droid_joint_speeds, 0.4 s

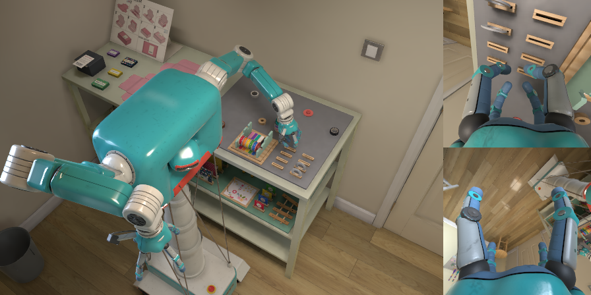R joints 5 146 7 108 -33 83 107, 316 -385 510, 0 0 -100, 0 100 0, 126, tips 0 -73 123, 72 0 123, 0 72 123, -72 0 123. L joints -23 67 -2 125 -130 67 -94, 287 471 92, 29 1 -96, -50 -85 -16, 32, tips 0 24 123, 22 0 122, 0 -22 123, -22 0 122. Torso joints 591. Base. Camera 733 -674 1443, -38 53 -75, 83 55 -3

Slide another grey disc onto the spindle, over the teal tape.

[0.01, 0.00, 0.00, 0.01, 0.00, -0.01, 0.00, 0.00, 0.000, 0.000, 0.000, 0.000, 0.000, 0.000, 0.000, 0.000, 0.000, 0.000, 0.000, 0.000, 0.52, -0.20, -0.47, -0.04, -0.38, 0.06, -0.19, 0.72, 0.000, 0.000, 0.000, 0.000, 0.000, 0.000, 0.000, 0.000, 0.000, 0.000, 0.000, 0.000, 0.002, 0.000, 0.000, 0.000]
